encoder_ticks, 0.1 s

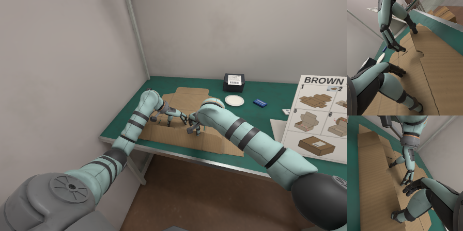R joints 85 -3 -59 56 68 -69 40, 522 227 838, 0 -1 -100, 62 79 -1, 52, tips 13 7 104, 18 72 106, 4 72 105. L joints 32 35 11 87 94 -106 -14, 542 341 794, 2 -1 -100, -63 78 -2, 79, tips 13 6 105, 18 -86 105, 4 -85 105. Torso joints 188. Base. Head 34 35. Camera 165 50 1311, 56 45 -69, 54 -83 -11
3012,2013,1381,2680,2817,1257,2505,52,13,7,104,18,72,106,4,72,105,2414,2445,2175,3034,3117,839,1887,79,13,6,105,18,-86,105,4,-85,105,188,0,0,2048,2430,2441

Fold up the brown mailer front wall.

3041,1983,1340,2566,2851,1350,2430,43,12,14,104,18,72,106,4,72,105,2421,2441,2167,3015,3108,839,1881,79,13,5,104,17,-86,105,3,-88,106,188,0,0,2048,2429,2441
